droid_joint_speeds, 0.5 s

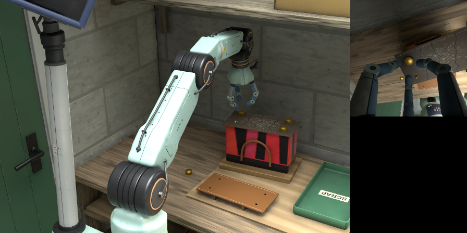R joints -7 47 45 0 76 142, 676 79 242, 11 2 -99, -70 -71 -9, 38, tips 0 -27 146, 24 13 146, -24 14 146. Torso joints 308. Base. Camera -788 -693 990, 73 53 -44, 57 -82 -5

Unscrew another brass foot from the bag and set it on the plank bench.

[0.00, 0.32, -0.47, -0.01, 0.35, -0.01, 0.73, 0.000, 0.000, 0.000, 0.000, 0.000, 0.000, 0.000, 0.000, 0.000, 0.000, 0.000, 0.000, 0.000]
